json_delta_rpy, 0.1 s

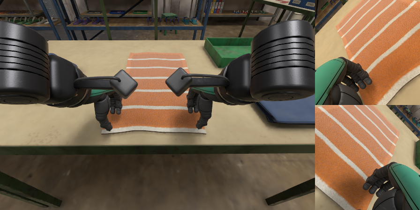R 472 -101 41, 0 0 -100, 99 13 0, 38, tips 15 20 125, 21 73 125, 4 73 125, -12 74 122, -27 76 109. L 467 114 41, 0 1 -100, -99 12 0, 38, tips 15 -20 125, 21 -74 125, 4 -73 125, -12 -74 122, -28 -76 109. Base. Head 0 24. Camera 240 0 303, 72 0 -69, 0 -100 0

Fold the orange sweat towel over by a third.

{"right": {"position": {"x": 0.6, "y": -0.5, "z": -4.5}}, "left": {"position": {"x": 0.6, "y": -0.1, "z": -4.4}}}
